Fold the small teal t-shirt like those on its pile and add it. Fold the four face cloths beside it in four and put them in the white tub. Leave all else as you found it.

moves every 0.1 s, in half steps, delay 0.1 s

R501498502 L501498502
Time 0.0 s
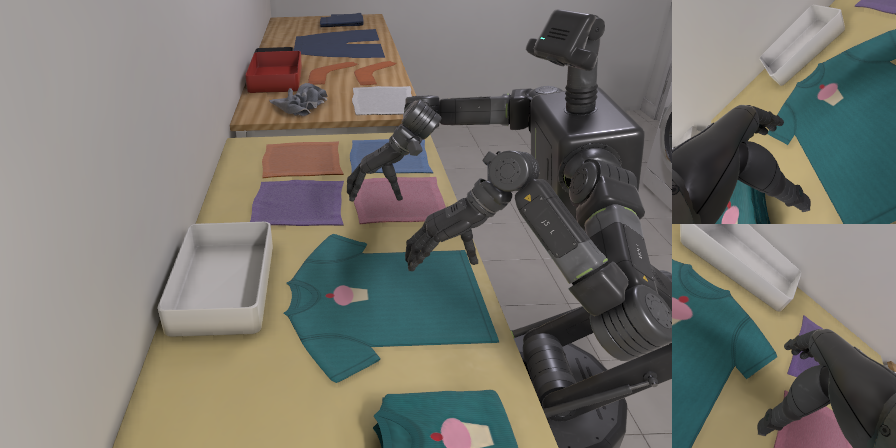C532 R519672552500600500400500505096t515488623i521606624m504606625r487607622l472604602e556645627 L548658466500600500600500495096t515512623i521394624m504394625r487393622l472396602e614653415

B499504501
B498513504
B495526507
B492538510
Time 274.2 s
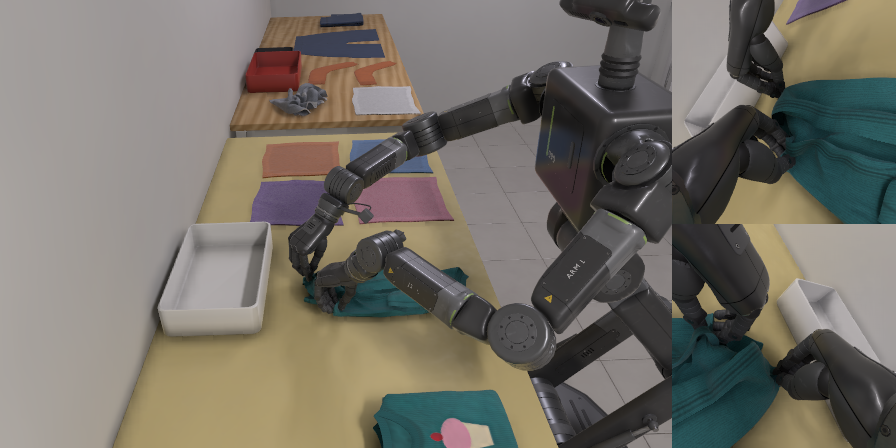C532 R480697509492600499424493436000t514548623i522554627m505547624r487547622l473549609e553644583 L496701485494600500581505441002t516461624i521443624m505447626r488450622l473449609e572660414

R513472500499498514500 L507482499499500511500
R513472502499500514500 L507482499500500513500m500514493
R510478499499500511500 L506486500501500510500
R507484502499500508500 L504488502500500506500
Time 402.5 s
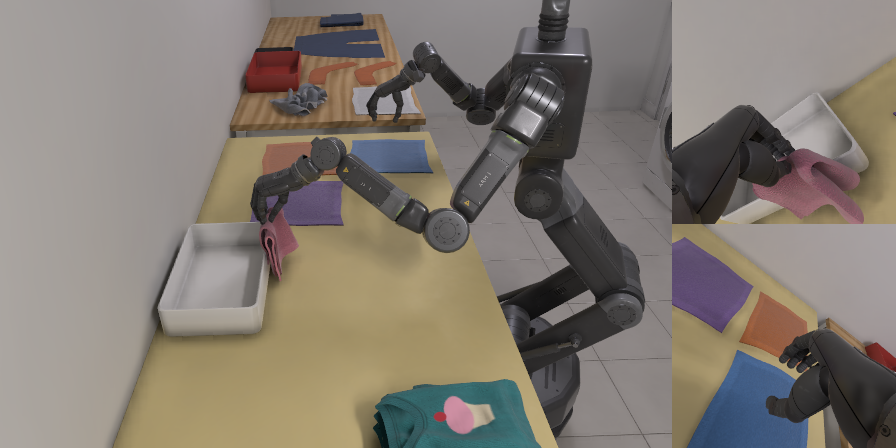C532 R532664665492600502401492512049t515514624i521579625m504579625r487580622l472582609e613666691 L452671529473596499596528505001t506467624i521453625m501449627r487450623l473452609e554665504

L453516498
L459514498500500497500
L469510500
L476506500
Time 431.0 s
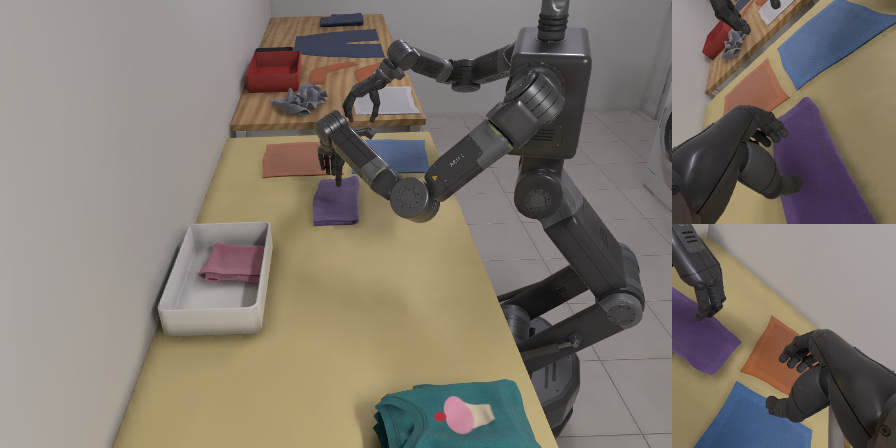C532 R513661659491600499401491495050t515514624i521580625m504579625r487580622l472582609e601644704 L495686607500600500505500400055t515488624i521418625m504418625r487418622l473416609e541661527

L501536502498508501500
L501542502500508500500
L501540502500508500500
L501530502
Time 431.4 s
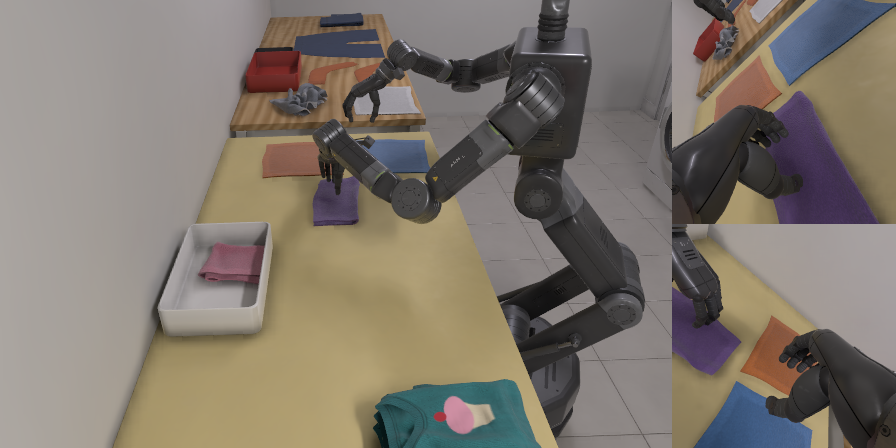C532 R513661659491600499401491495050t515514624i521580625m504579625r487580622l472582609e601644704 L495692607500600500501500400055t515488624i521418625m504418625r487418622l473416609e542662528

L500518500501504502500
L502508499501502502500
hold
hold
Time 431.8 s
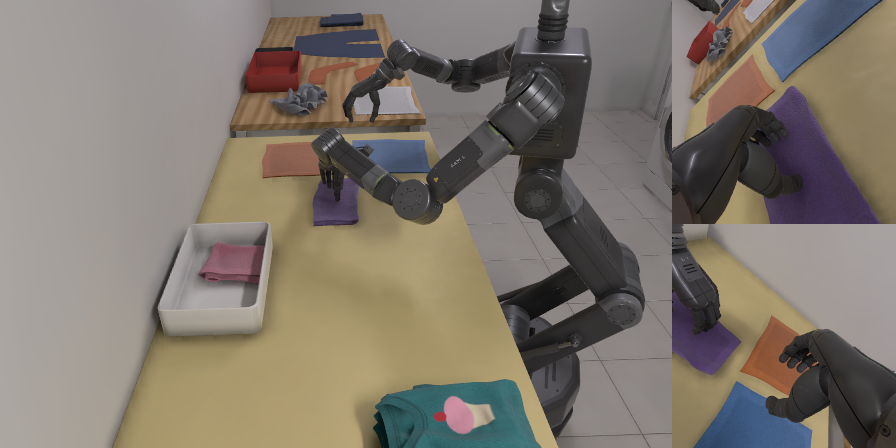C532 R513661659491600499401491495050t515514624i521580625m504579625r487580622l472582609e601644704 L495698608500600500497500400055t515488624i521418625m504418625r487418622l473416609e543663529

hold
L502502499
L502510499
L502516499
L502518499
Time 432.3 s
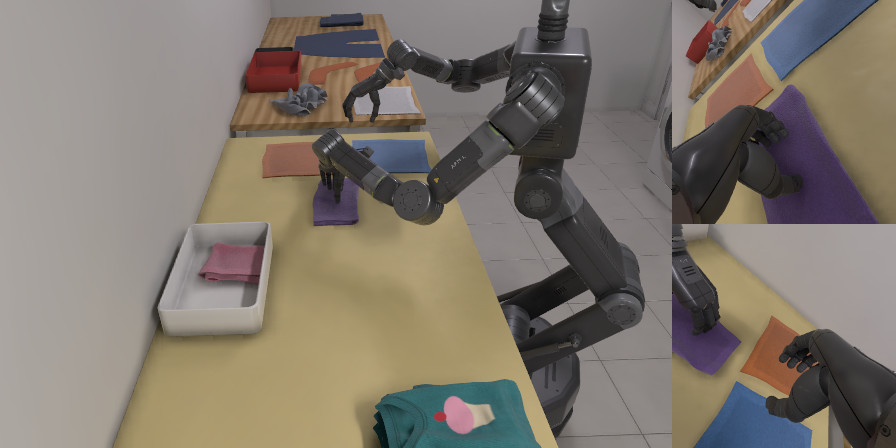C532 R513661659491600499401491495050t515514624i521580625m504579625r487580622l472582609e601644704 L495699608500600500497500400055t515488624i521418625m504418625r487418622l473416609e544664529

L500514500
L502512499
L502510499
hold
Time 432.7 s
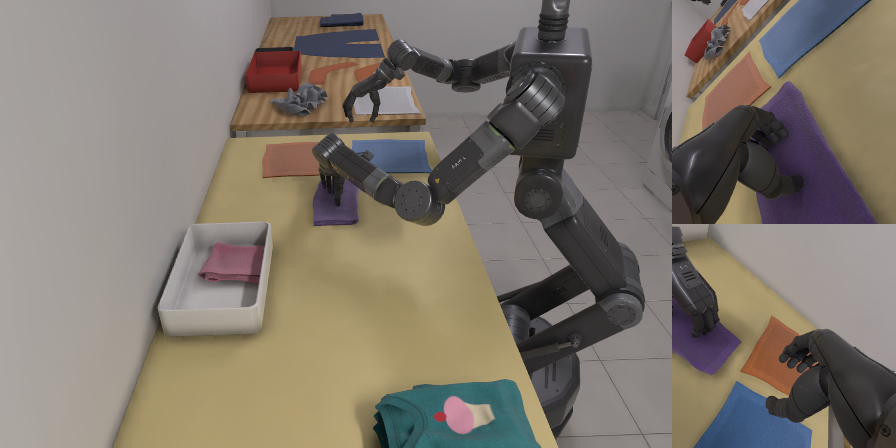C532 R513661659491600499401491495050t515514624i521580625m504579625r487580622l472582609e601644704 L495702608500600500497500400055t515489624i521418625m504419625r487418622l473416609e544664529

R500498497
Lm500499501
Lt500499500
hold
Lm500498501
R500498500
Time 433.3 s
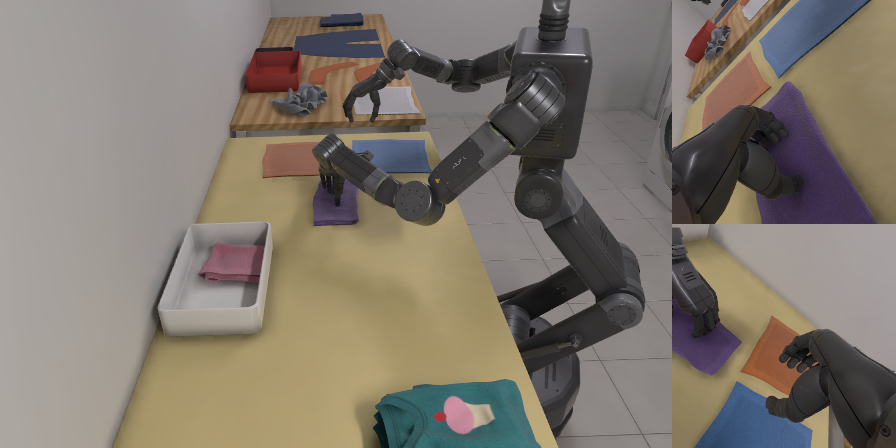C532 R513661658491600499401491495050t515514624i521580625m504579625r487580622l472582609e601644704 L495702608499600501497501400055t515489624i521419625m504419625r487418622l473416609e544664529

hold
Lt500496500i500503500m500502500r500503500l500502500
Lt500495500i500505500m500505500r500505500l500504500
hold
Lt500495500i500505500m500505500r500505500l500504500
Lt500495500i500505500m500505500r500505500l500504500
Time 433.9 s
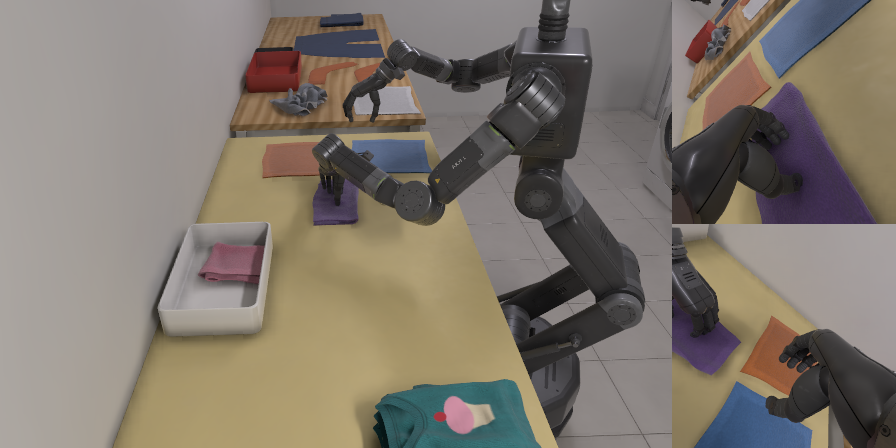C532 R513661659491600499401491495050t515514624i521580625m504579625r487580622l472582609e601644704 L495702608499600501497501400050t515487624i521421625m504422625r487422622l473419609e544664529

Li500505500r500505500
Lt500495500i500505500m500505500r500505500l500504500
Lt500495500i500505500m500504500r500505500l500504500
Lt500495500i500505500m500504500r500505500l500504500
